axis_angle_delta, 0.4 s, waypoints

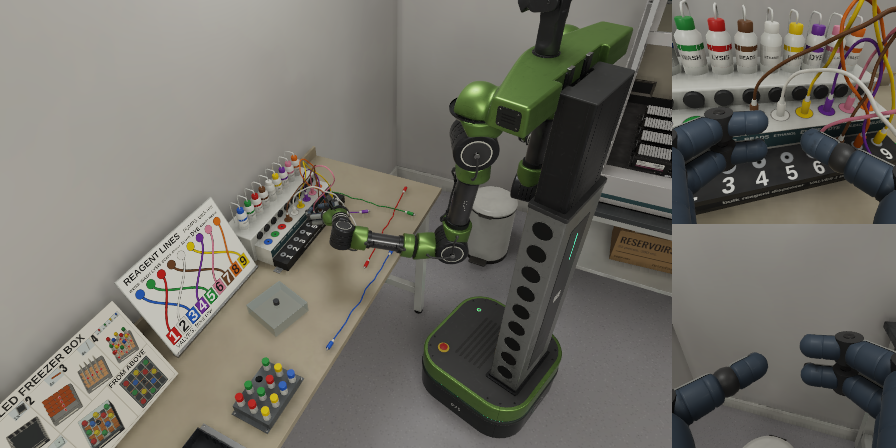R 329 -638 930, 53 -84 -6, -84 -54 8, 22, tips 0 -20 130, 12 19 131, -12 19 131. L 580 388 966, 97 -2 -25, -2 -100 1, 22, tips 0 20 130, 12 -19 131, -12 -19 131. Base. Camera -508 1256 2121, 56 -49 -67, -71 -70 -7

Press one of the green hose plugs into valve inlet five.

right position: 0.0 0.0 0.0; rotation: 0.97 0.11 0.20 0.1; gripper: 2.2; thumb: 0.0 0.0 0.0; index: 0.0 0.0 0.0; middle: 0.0 0.0 0.0
left position: -4.9 -11.8 -1.8; rotation: -0.27 0.96 -0.07 29.7; gripper: 2.2; thumb: 0.0 0.0 0.0; index: 0.0 0.0 0.0; middle: 0.0 0.0 0.0
base: 0.0 0.0 0.0
